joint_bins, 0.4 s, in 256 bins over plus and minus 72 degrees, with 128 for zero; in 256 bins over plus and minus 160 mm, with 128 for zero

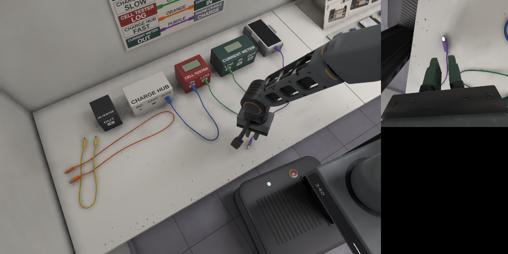R joints 54 33 121 -2 36 -94, 262 -283 75, -11 13 -99, 66 -73 -17, 17. Torso joints 519. Base. Camera 563 -61 793, -15 -40 -90, -93 37 -1

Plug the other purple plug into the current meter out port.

128 142 121 127 121 127 45 128 128 128 128
